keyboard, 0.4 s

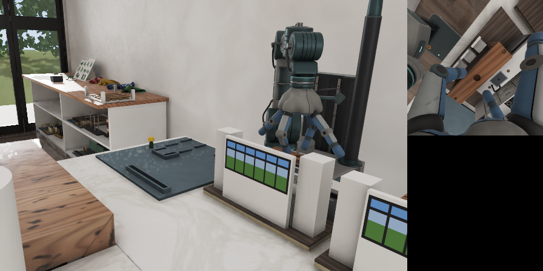R 257 267 838, 2 100 -1, -79 0 -61, 55, tips 0 -37 158, 124 0 138, 0 36 157, -124 0 139. Base. Camera 404, 1 28 96, 100 -3 0

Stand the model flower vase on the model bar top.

> a10 r5 w8 x18 thumb 0 8 -1 middle 0 -7 0
